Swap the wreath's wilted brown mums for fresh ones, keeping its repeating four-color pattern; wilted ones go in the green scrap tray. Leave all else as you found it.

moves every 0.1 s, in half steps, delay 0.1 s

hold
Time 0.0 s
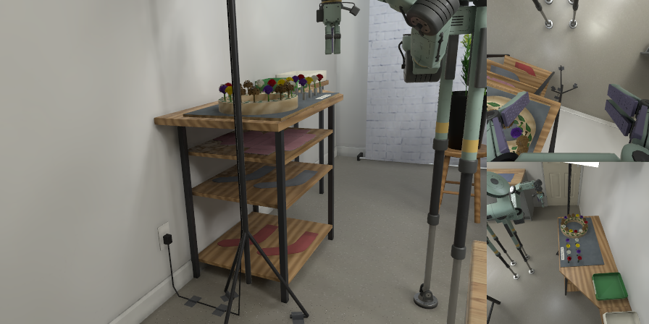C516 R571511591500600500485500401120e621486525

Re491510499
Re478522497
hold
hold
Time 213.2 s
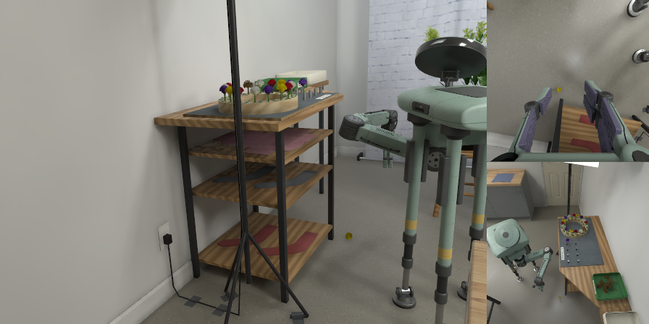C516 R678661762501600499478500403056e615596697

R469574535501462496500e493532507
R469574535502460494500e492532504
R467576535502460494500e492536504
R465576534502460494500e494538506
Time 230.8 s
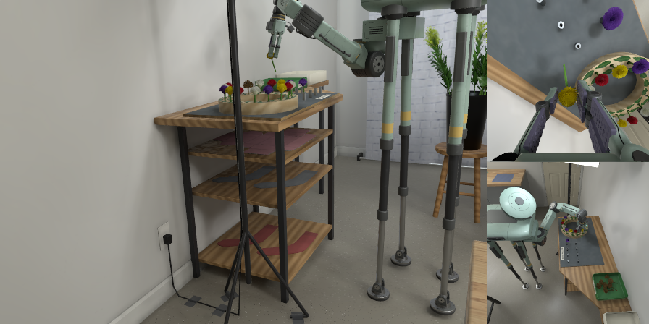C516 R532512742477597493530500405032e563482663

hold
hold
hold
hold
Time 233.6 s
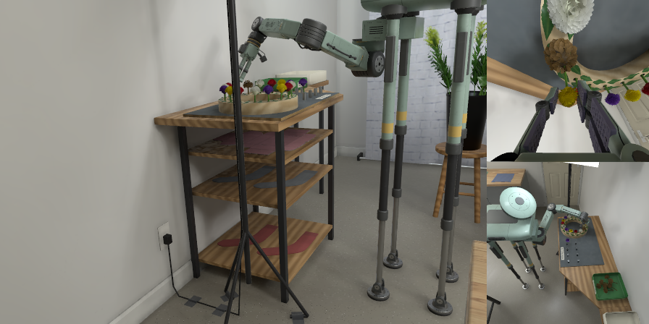C516 R492536713452584476529489405032e563494648

R500540500
R500524500e499506497
hold
hold
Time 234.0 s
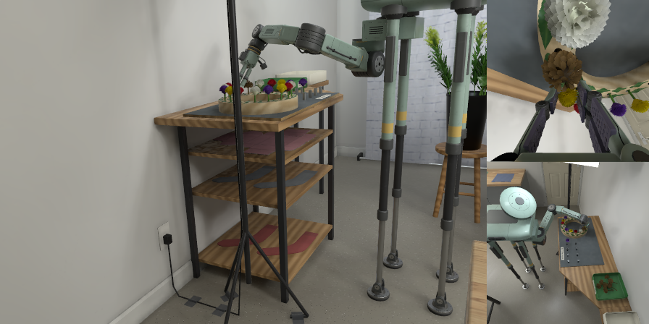C516 R492542713452584476529489405032e562498647

hold
R500502500500500500524
hold
hold
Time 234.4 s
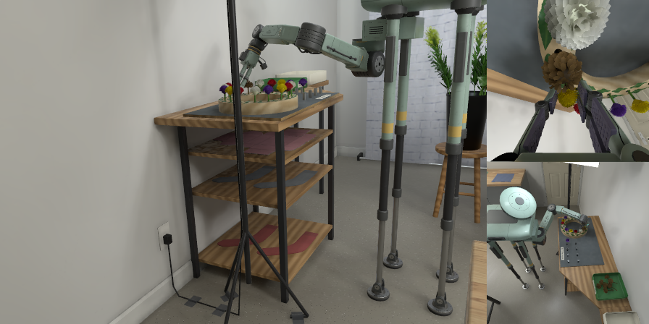C516 R492542713452584476529489405036e563497647

hold
hold
hold
R500494500
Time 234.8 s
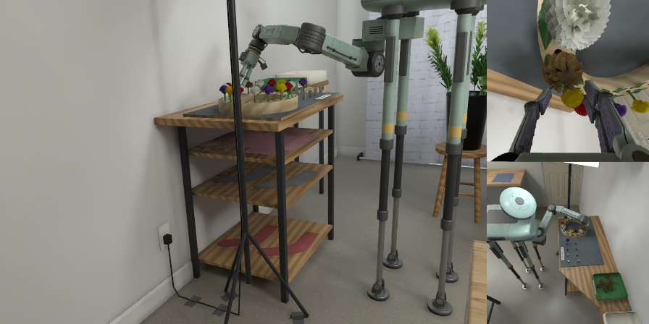C516 R492542713452584476529489405056e563498647

R500474500
R500452500
R506440502
R509440504501500498500e508470510
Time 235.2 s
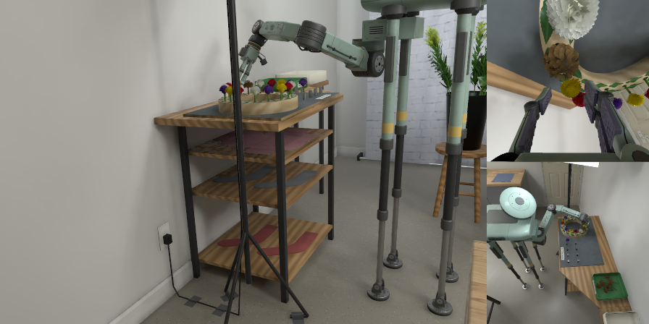C516 R492536713452584476529489405056e563496648

R517460507507500486500e503482509
R520482509513500473500e494500508
R522498510519500465500e487514508
R521502512519500465500
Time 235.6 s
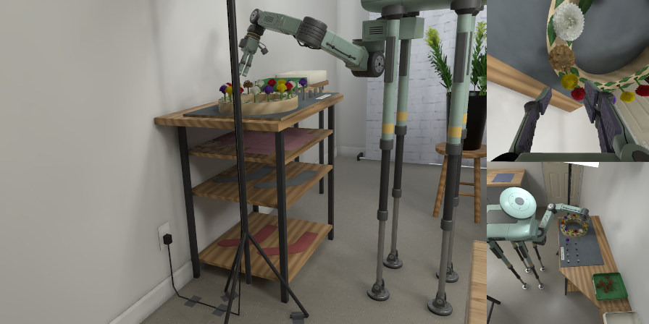C516 R496529714463591481527492404056e564493649

R522506510519500465500
R522506510519500465500
R522508510517500463500
R520506509515500467500e491506511
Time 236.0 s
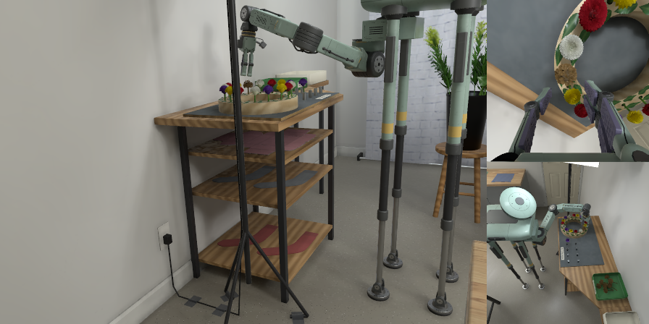C516 R500530716488599494526498404056e560497651

R513504506511500481500e497496505
R506500502504500493500
R500500500501500498500
hold
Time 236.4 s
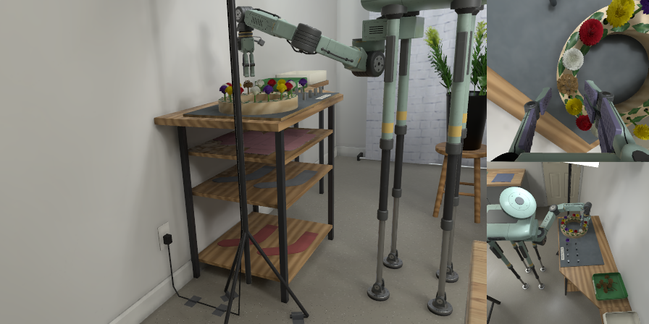C516 R503530717500600500526500403056e559498652

R500500500
R500504500
R500518500
R499538502
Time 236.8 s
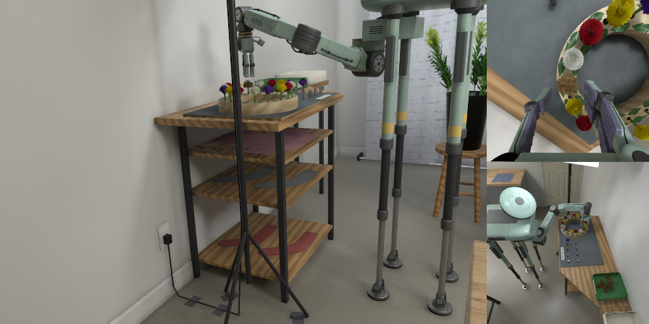C516 R502531717500600500526500403056e559498652

R501554503
R501562503e499528487
R502554501e499522490
R502542501e500516493
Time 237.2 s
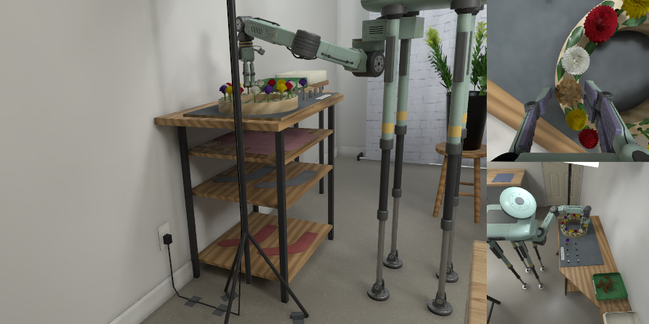C516 R502542718500600500526500403056e558503650

R500522500
hold
R500500500
hold
R500500500500500500473
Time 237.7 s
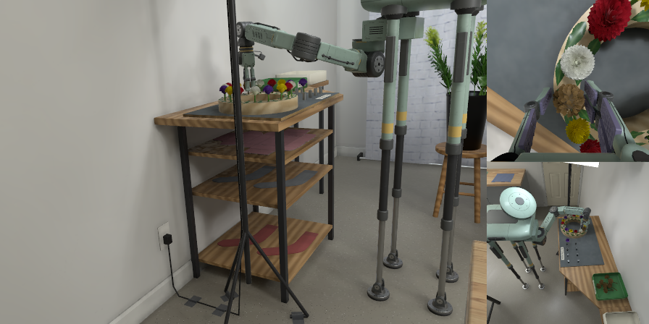C516 R503546718500600500526500403056e558505649

hold
hold
hold
hold
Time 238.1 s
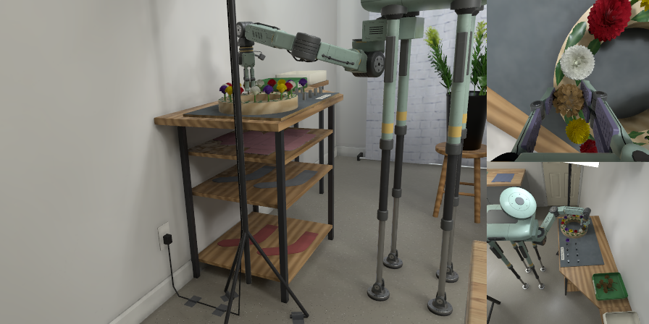C516 R503546718500600500526500403041e558505649

hold
hold
hold
R500498500500500500492
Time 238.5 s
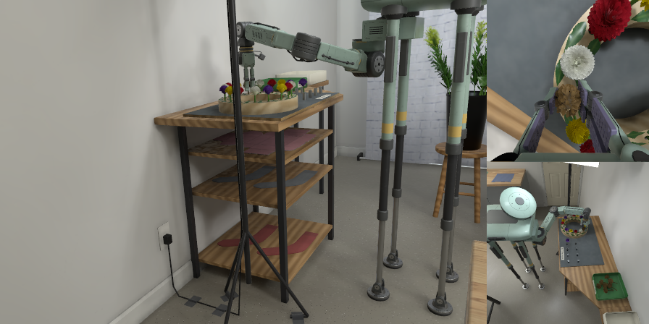C516 R503546718500600500526500403034e558505649

R500482500
R500460500
R499432502
R500416500500500500507
